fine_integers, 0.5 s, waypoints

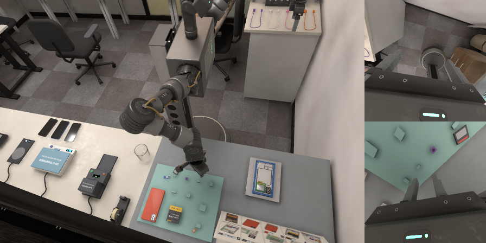R 185 -578 67, 1 0 -100, -81 58 -1, 36. L 560 303 302, 0 0 -100, 0 -100 0, 110. Base. Camera 363 -984 1128, -26 52 -81, 96 25 -14
18543,-57754,6750,-14312,27911,-112,3621,55994,30315,30151,31407,5,-2,11000,0,0,0

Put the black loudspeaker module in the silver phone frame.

7839,-57569,5290,-18621,25323,-76,3621,55999,30316,30153,31414,2,7,11000,17,18,4
